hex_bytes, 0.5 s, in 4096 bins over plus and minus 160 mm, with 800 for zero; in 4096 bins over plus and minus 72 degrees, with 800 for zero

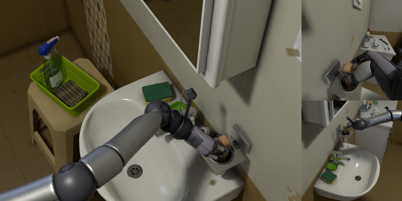R 173 1097 656, 68 64 35, 46 1 -89, 17, tips 13 20 104, 12 61 105, 5 37 54, -10 52 98. Camera 2161, -1 81 59, 100 2 0

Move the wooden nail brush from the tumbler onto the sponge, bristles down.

96D6DC6118137EB74EF96800800800800800800800800800800800800
